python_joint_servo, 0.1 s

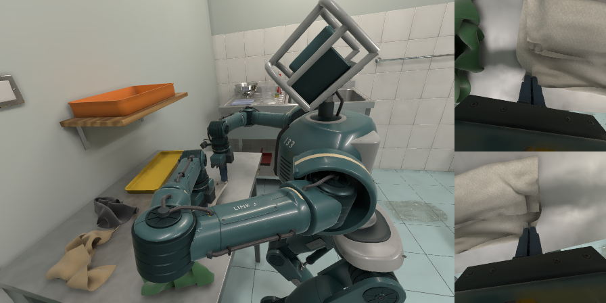R joints 87 33 -80 117 91 -98 90, 372 -87 870, 0 1 -100, -10 -99 -1, 2. L joints 102 42 -99 120 97 -84 69, 377 134 859, 0 0 -100, -13 -99 0, 2. Torso joints 270. Base. Camera 121 606 1330, 28 -86 -42, -96 -26 -10
right.servo_j([1.519, 0.577, -1.402, 2.043, 1.595, -1.708, 1.565])
right.gripper.move(0.002)
left.servo_j([1.780, 0.730, -1.733, 2.091, 1.693, -1.473, 1.212])
left.gripper.move(0.002)
torso.move(0.270)
base.move(0.000, 0.000, 0.000)

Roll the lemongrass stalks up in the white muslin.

right.servo_j([1.526, 0.580, -1.396, 2.030, 1.603, -1.715, 1.550])
right.gripper.move(0.003)
left.servo_j([1.787, 0.725, -1.725, 2.074, 1.705, -1.482, 1.203])
left.gripper.move(0.003)
